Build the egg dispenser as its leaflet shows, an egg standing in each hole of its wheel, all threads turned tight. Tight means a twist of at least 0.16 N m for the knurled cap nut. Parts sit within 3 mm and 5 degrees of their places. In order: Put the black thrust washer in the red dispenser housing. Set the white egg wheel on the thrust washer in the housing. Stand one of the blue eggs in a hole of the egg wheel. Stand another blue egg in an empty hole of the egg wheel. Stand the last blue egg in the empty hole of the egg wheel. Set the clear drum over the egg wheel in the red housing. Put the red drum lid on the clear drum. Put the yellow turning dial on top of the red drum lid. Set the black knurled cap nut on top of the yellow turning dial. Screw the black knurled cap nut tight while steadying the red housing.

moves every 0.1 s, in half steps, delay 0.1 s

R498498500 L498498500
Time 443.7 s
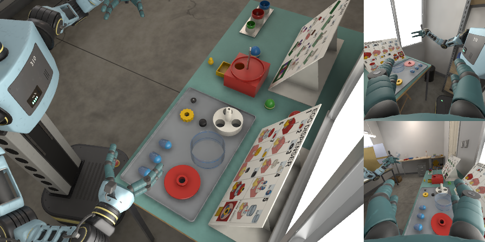C557 R458686339538507592591512461112t519434631i519566631m481566631r481434631e371716308 L435684487503511401400498497112t519566631i519434631m481434631r481566631e369718536

hold
L501494496497500506500
L506488491492498513500
L511480484485498524500e510500500
L516470479479498537500e514502499
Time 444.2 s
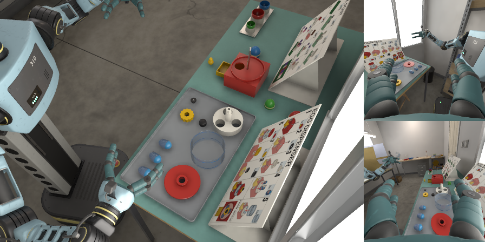C557 R458686339538507592591513461112t519434631i519566631m481566631r481434631e371716308 L436682486503507400400492496112t519566631i519434631m481434631r481566631e369718537

L523462472473498550500e521502498
L530452469466500563500e523500498
L537444464460502576500e527500497
L545438464455506589500e531500496
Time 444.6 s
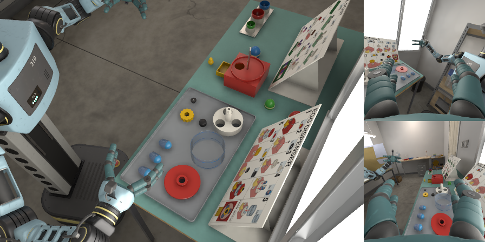C557 R458686339538507592591513461112t519434631i519566631m481566631r481434631e371716308 L441675481503492400408461500112t519566631i519434631m481434631r481566631e373718536

L554434463451510603500e533498496
L562432462446516618500e536498494
L572432464439524631500e538496495
L579436466435530643500e538494495
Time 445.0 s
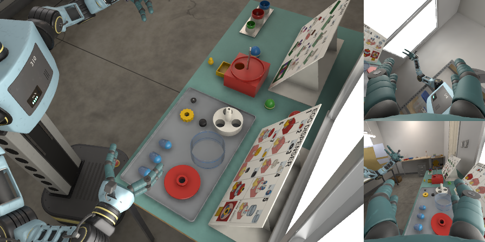C557 R458686339538507592591513461112t519434631i519566631m481566631r481434631e371716308 L450664475508468406447419523112t519566631i519434631m481434631r481566631e379717536

L591442468432538652500e540494493
L599452469426546659500e542492493
L609464471421552666500e542490491
L613476472414556669500e542490491
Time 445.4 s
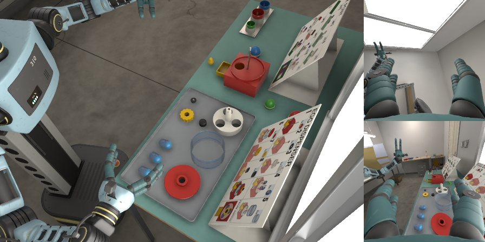C557 R458686339538507592591513461112t519434631i519566631m481566631r481434631e371716308 L466655470525447419530425559112t519566631i519434631m481434631r481566631e385716535

L615486470408560672500e545488490
L612498468399560673500e547488486
L604510462393560672500e548486484
L594522454388556669500
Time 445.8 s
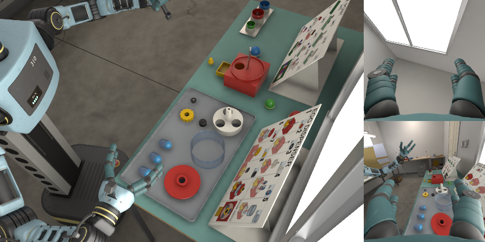C557 R458686339538507592591513461112t519434631i519566631m481566631r481434631e371716308 L483653466550444434581503558112t519566631i519434631m481434631r481566631e391714534

L579536447385550664500
L562550438385542660500e552478481
L543564431388534656500e552474481
L523574427393524653500e550468485
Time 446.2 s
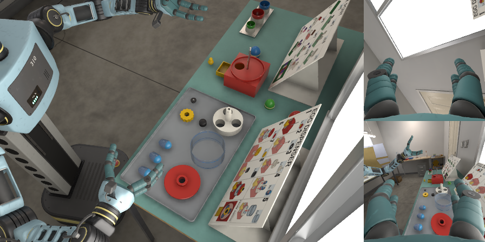C557 R458686339538507592591513461112t519434631i519566631m481566631r481434631e371716308 L498661457578468446536593498112t519566631i519434631m481434631r481566631e401711530

L503582429400512646500e548466482
L484590434409502640500e544464484
L468592443419490632500e542464481
L456592453431480622500e537464484
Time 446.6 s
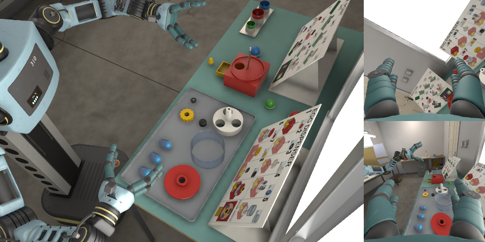C557 R458686339538507592591513461112t519434631i519566631m481566631r481434631e371716308 L498673447586502449470583453112t519566631i519434631m481434631r481566631e406707528

L448588464441470611500e535464484
L442580475453464599500e531466487
L441572487462460587500e530466483
L442562495472460574500e525470486
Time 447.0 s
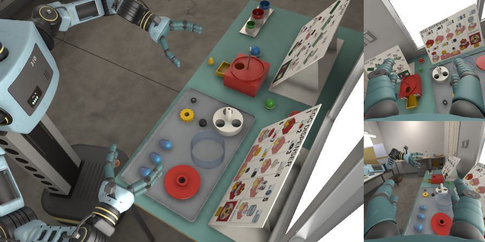C557 R458686339538507592591513461112t519434631i519566631m481566631r481434631e371716308 L489689441580541457443530424112t519566631i519434631m481434631r481566631e412700525

L444554504478460563500e521474487
L450544507484464552500e519474487
L457534511490468541500e514482492
L468524510495474530500e512486492
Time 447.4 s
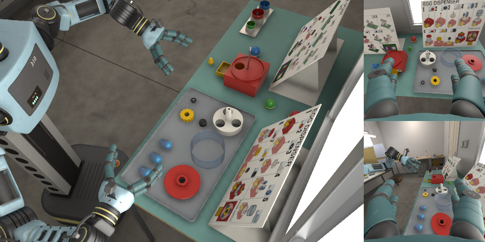C557 R458686339538507592591513461112t519434631i519566631m481566631r481434631e371716308 L482697442573560466453507412112t519566631i519434631m481434631r481566631e414697524

L478516508496482520500e510488492
R498500502 L487510506498490512500e505492497
Le502498498
L495500503
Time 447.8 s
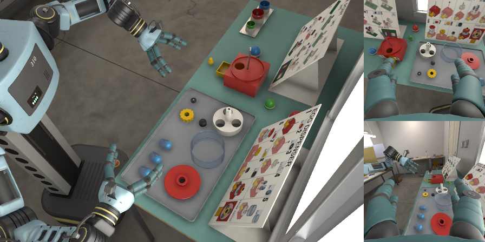C557 R458686339538507592591513461112t519434631i519566631m481566631r481434631e371716308 L479700443569567472462500408112t519566631i519434631m481434631r481566631e416695524

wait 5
L498498502
hold
hold
B500501499
B503510491
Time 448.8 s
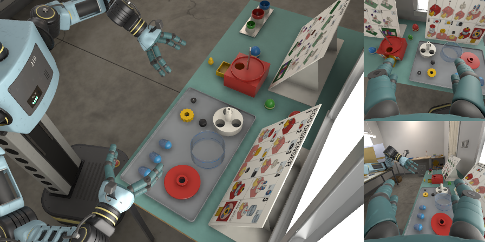C557 R458686339538507592591513461112t519434631i519566631m481566631r481434631e371716308 L478700443568567472462500408112t519566631i519434631m481434631r481566631e416695524

B509524479
B514539466
B517547460
L502502511 B517547459
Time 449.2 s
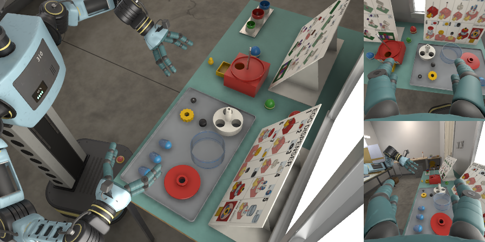C557 R458686342546507589588513453112t519434631i519566631m481566631r481434631e369716318 L488700444566567466454500411112t519566631i519434631m481434631r481566631e432695530

B515540465
B510528475
B504512489
hold
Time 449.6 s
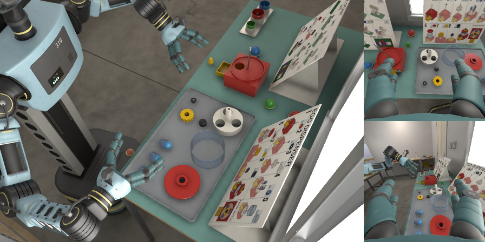C557 R459686345553507585584513447112t519434631i519566631m481566631r481434631e367716328 L496701445563567460447500415112t519566631i519434631m481434631r481566631e447695533

hold
hold
hold
hold
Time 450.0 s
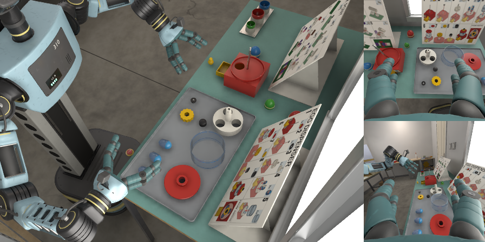C557 R458686344553507585584513447112t519434631i519566631m481566631r481434631e367716327 L495700443563567461447500415112t519566631i519434631m481434631r481566631e446695533

hold
hold
hold
L498520502t500488500i500512500m500512500r500488500
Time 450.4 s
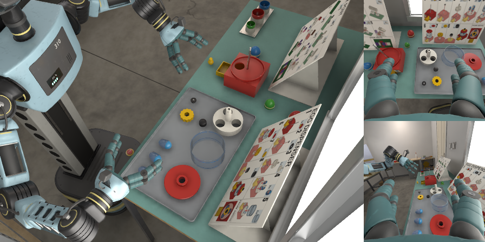C557 R458686344553507585584513447112t519434631i519566631m481566631r481434631e367716327 L495700444563567461447500415112t519566631i519434631m481434631r481566631e446695533

L500542502
L500562502t500489500i500511500m500511500r500489500
L498570502t500489499i500510499m500510499r500490499
L498574500t500489500i500511500m500511500r500489500
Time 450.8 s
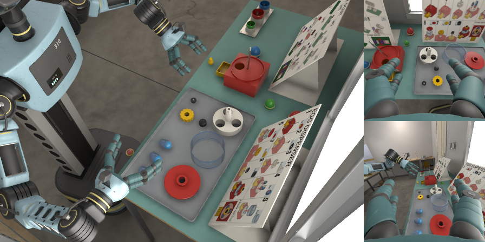C557 R458686344553507585584513447112t519434631i519566631m481566631r481434631e367716327 L495708444563567461447500415089t519552631i519447631m481447631r481553631e444698535

L498574500t500489500i500511500m500511500r500489500
L498576502t500488500i500512500m500512500r500488500
L498576502t500488500i500511500m500511500r500489500
L498576502t500488500i500511500m500511500r500489500
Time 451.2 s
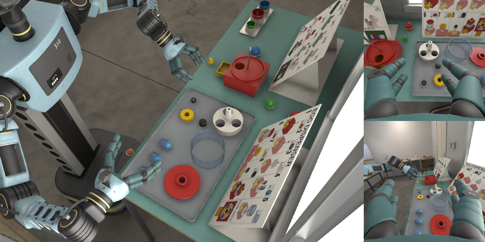C557 R458686344553507585584513447112t519434631i519566631m481566631r481434631e367716327 L495720444563567461447500415062t519538631i519460631m481460631r481540631e442702537

L498576502t500488500i500512500m500512500r500488500e486518508
L498574502t500495500i500511500m500511500r500488500e489516506
L498574502t500495500i500505500m500505500r500495500
L498574502t500499500
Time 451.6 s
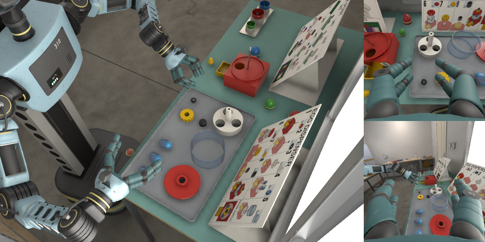C557 R458686344553507585584513447112t519434631i519566631m481566631r481434631e367716327 L495731443563567461447500415042t519528631i519470631m481470631r481529631e440704538

L497576504t500493498i500507498m500507498r500493498
L498574502t500499500i500501500m500501500r500498500
L498568502t500495499i500508498m500508498r500491498
L498548502t500502501i500500501m500500501r500501501
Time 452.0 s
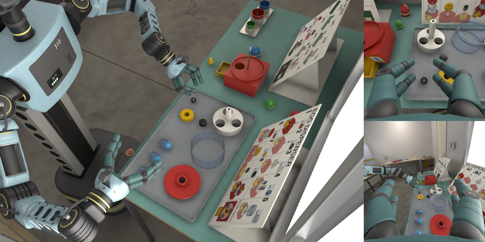C557 R458686344553507585584513447112t519434631i519566631m481566631r481434631e367716327 L495744444563567461447500415034t519524631i519474631m481474631r481525631e438709538

Lr500501500
Li500498501m500498501
hold
hold
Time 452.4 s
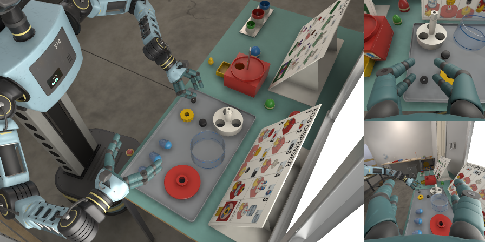C557 R458686344553507585584513447112t519434631i519566631m481566631r481434631e367716327 L495748444563567461447500415035t519526631i519474631m481474631r481526631e437710538

hold
L498524502
L500548502
L498566502
L498568502
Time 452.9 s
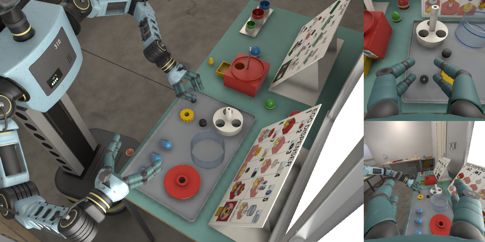C557 R458686344553507585584513447112t519434631i519566631m481566631r481434631e367716327 L495752444563567461447500415035t519526631i519474631m481474631r481526631e437711538

L498550502e497512493
Le501504496
hold
hold
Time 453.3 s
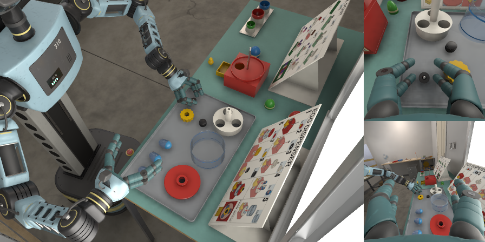C557 R458686344553507585584513447112t519434631i519566631m481566631r481434631e367716327 L495760444563567461447500415035t519526631i519474631m481474631r481526631e436713537

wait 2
Lm500502501r500498501
Lm500505499r500495499
hold
Lm500505499r500495499
Lm500505499r500495499
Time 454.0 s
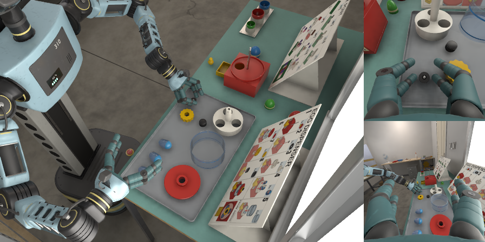C557 R458686344553507585584513447112t519434631i519566631m481566631r481434631e367716327 L495760444563567461447500415035t519526631i519474631m481478631r481523630e436713537

Lm500505499
Lm500505499r500496500
Lm500505499r500496500
Lr500496499
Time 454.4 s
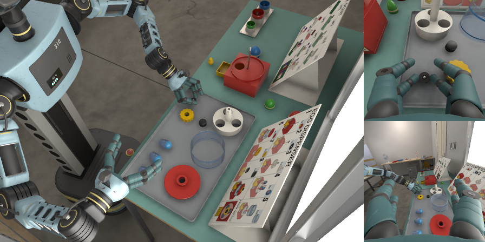C557 R458686344553507585584513447112t519434631i519566631m481566631r481434631e367716327 L495760444563567461447500415035t519526631i519474631m481482630r481519630e436713537

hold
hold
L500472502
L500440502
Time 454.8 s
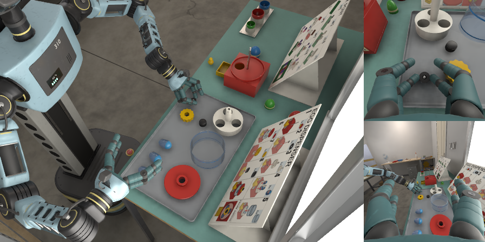C557 R458686344553507585584513447112t519434631i519566631m481566631r481434631e367716327 L495760444563567461447500415035t519526631i519474631m481482630r481519630e436713537

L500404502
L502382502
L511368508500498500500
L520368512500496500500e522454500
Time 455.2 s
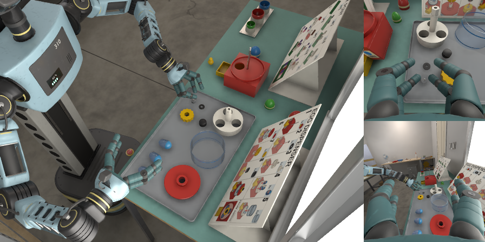C557 R458686344553507585584513447112t519434631i519566631m481566631r481434631e367716327 L496745444563567461447500415035t519526631i519474631m481485630r481516629e438708539

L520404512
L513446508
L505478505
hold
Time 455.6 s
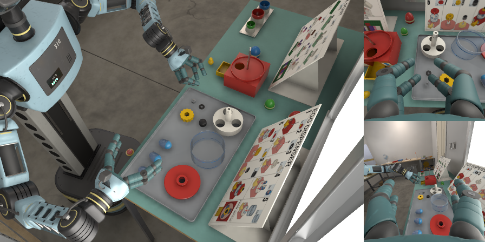C557 R458686344553507585584513447112t519434631i519566631m481566631r481434631e367716327 L499731445563567462449500414035t519526631i519474631m481486630r481516629e440704539

hold
hold
Lt500501500i500499500m500499500r500501500
Lt500508502i500492502m500490503r500509503
Lt500522503i500478503m500472506r500527506
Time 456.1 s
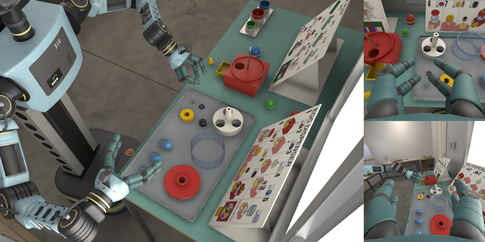C557 R458686344553507585584513447112t519434631i519566631m481566631r481434631e367716327 L499730446564567462449500414038t519527632i519473632m481484630r481517630e440703539

Lt500533501i500470501m500457503r500538504
Lt500532498i500466498m500457499r500538500
Lt500521497m500469496r500531497
hold
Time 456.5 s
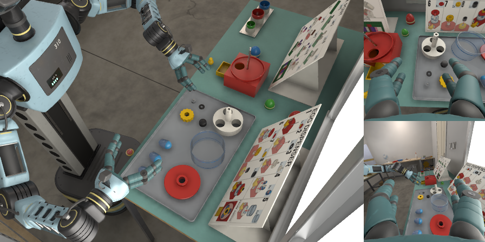C557 R458686344553507585584513447112t519434631i519566631m481566631r481434631e367716327 L499730446564567462449500414106t519563632i519440633m481441633r481556633e440703539

Lm500493498
hold
L500500500502504502500t500492500i500508500m500507500r500493500
L501500492505516507500t500488500i500512500m500512500r500488500
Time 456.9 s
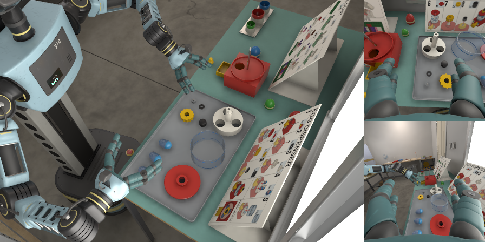C557 R458686344553507585584513447112t519434631i519566631m481566631r481434631e367716327 L499730446564567462449500414112t519566631i519434631m481434631r481566632e440703539

L505500485508530512500
L508502479512540514500t500490499i500510499m500510499r500491499
L508502477513544517500t500490499i500510499m500510499r500491499
L509502475513546517500t500489496i500511497m500510498r500490499
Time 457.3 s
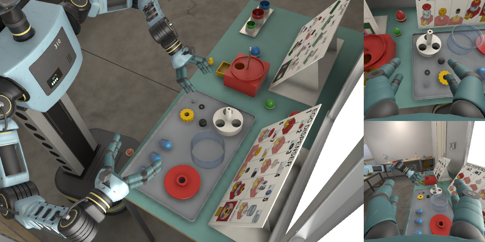C557 R458686344553507585584513447112t519434631i519566631m481566631r481434631e367716327 L500731442551574456434501425084t519550631i519449631m481449631r481552632e442702536

L507500475516546515500t500488489i500512491m500511492r500489495
L506500477516546513500t500483482i500515485m500514486r500488488
L506500477518546513500t500485484i500516483m500517483r500483482
L506502477518546511500t500489488i500513486m500514485r500486484
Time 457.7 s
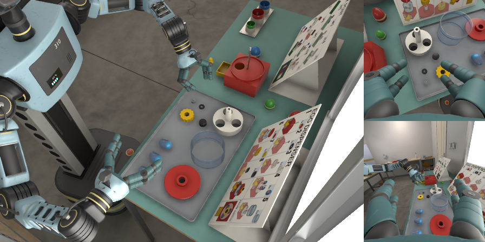C557 R458686344553507585584513447112t519434631i519566631m481566631r481434631e367716327 L501732438533582452417500444049t519531616i519466619m481465620r481537622e446702531

L506502479518546511500t500496496i500509490m500510489r500489488
L504504478519546509500t500498497i500503496m500503496r500496495
L504508478521546508500t500498498i500502497m500502497r500497497
L504520478521546506500i500501499m500502499r500497498
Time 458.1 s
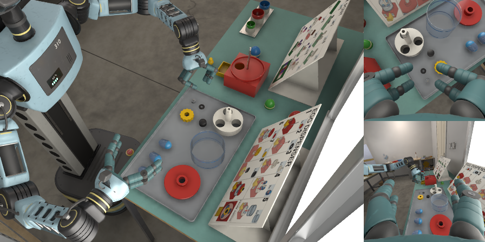C557 R458686344553507585584513447112t519434631i519566631m481566631r481434631e367716327 L502733435516588455406500467035t519526610i519474610m481473611r481527612e451701522

L504536480520544504500t500499500i500503499m500503499
L503556486516534503500i500501499m500501499r500500499
L501572492512524502500r500499499
L500580498e497522483
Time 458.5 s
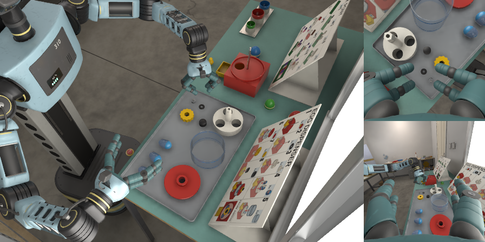C557 R458686344553507585584513447112t519434631i519566631m481566631r481434631e367716327 L502740432505592462401500487033t519525610i519476609m481475610r481525610e454702514

L498574500e496520491
L498552502
hold
hold
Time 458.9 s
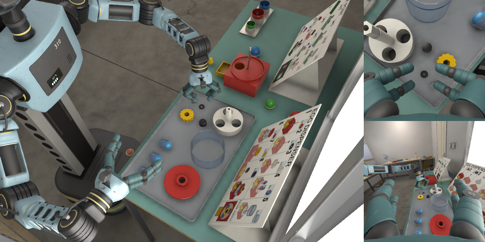C557 R458686344553507585584513447112t519434631i519566631m481566631r481434631e367716327 L502750432504593463401500489033t519525610i519476609m481475609r481525610e453704513

hold
hold
L498526502
L499550504
L499566504
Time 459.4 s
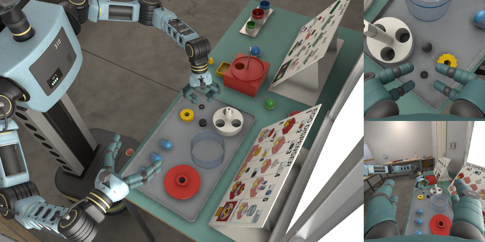C557 R458686344553507585584513447112t519434631i519566631m481566631r481434631e367716327 L502752432504593463401500489033t519525610i519476609m481475609r481525610e453706513

L500564502
L498556502
L498548502
L498534502
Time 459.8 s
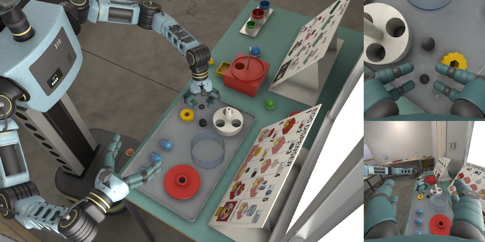C557 R458686344553507585584513447112t519434631i519566631m481566631r481434631e367716327 L502761432504593463401500489033t519525610i519476609m481475609r481525610e452709512

hold
hold
hold
hold
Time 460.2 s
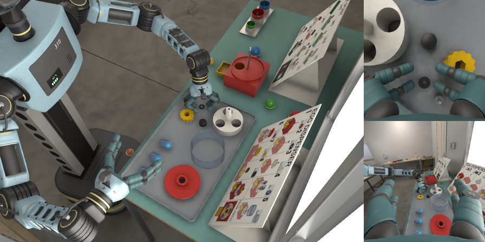C557 R458686344553507585584513447112t519434631i519566631m481566631r481434631e367716327 L502766432504593463401500489033t519525610i519476609m481475609r481525610e451710511

hold
hold
hold
L500500502
hold
L498502502
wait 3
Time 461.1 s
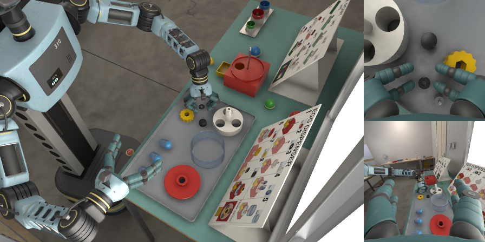C557 R458686344553507585584513447112t519434631i519566631m481566631r481434631e367716327 L502766432504593463401500489033t519525610i519476609m481475609r481525609e451711511

Lt500496499i500505500m500505499r500495499
hold
Lt500495499i500505500m500505500r500495500
Lt500495500i500505500m500505500r500495500
Lt500495500i500505500m500505500r500495500
Lt500495500i500505500m500505500r500495500
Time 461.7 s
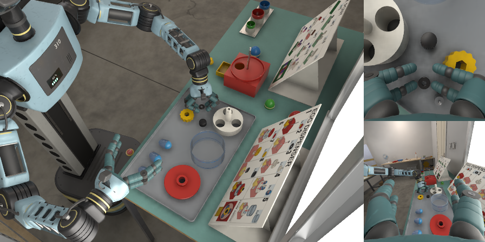C557 R458686344553507585584513447112t519434631i519566631m481566631r481434631e367716327 L502766432504593463401500489021t519519609i519481609m481481609r481519609e451711511

Lt500495500i500505500m500505500r500495500
Lt500495500i500505500m500505500r500495500
Lt500495500i500505500m500505500r500495500
Lt500495500i500505500m500505500r500495500
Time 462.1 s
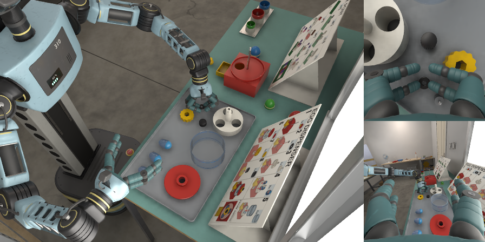C557 R458686344553507585584513447112t519434631i519566631m481566631r481434631e367716327 L502766432504593463401500489009t519513609i519487609m481486609r481514609e451711511

Lt500495500i500505500m500500499r500500499
Lt500495500i500505500m500500499r500500499
L500500502t500495500i500505500
Lt500500499i500500499m500503499r500497499
